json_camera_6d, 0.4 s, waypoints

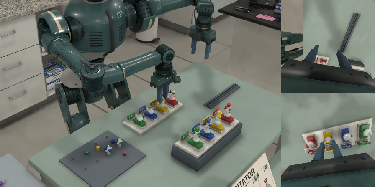R 91 19 1558, -1 84 55, -68 40 -62, 25. L 266 -178 1663, -2 84 54, 73 38 -57, 60. Base. Camera 946, 1 -84 -55
{"right": {"position": [0.091, 0.019, 1.558], "rotation": [0.732, 0.380, -0.565, -0.681, 0.396, -0.616], "gripper": 0.025}, "left": {"position": [0.266, -0.178, 1.663], "rotation": [0.684, -0.384, 0.621, 0.730, 0.381, -0.568], "gripper": 0.060}, "base": [0.000, 0.000, 0.000]}

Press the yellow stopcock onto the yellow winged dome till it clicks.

{"right": {"position": [0.091, 0.015, 1.555], "rotation": [0.733, 0.380, -0.565, -0.681, 0.396, -0.616], "gripper": 0.016}, "left": {"position": [0.266, -0.178, 1.663], "rotation": [0.684, -0.384, 0.621, 0.730, 0.382, -0.567], "gripper": 0.060}, "base": [0.000, 0.000, 0.000]}
